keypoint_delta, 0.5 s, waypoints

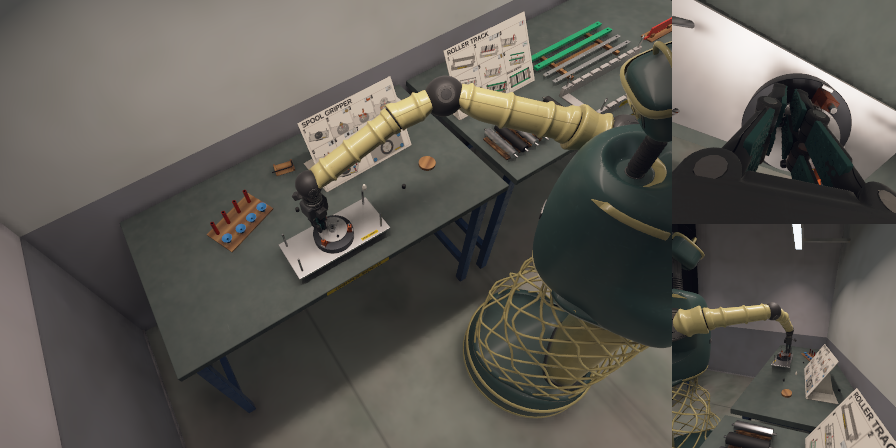R -203 1331 889, 0 100 0, 76 0 65, 8. Base. Camera 2289, -9 83 55, 99 11 0

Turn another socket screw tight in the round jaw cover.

R505499501503501513499500488 B500500500
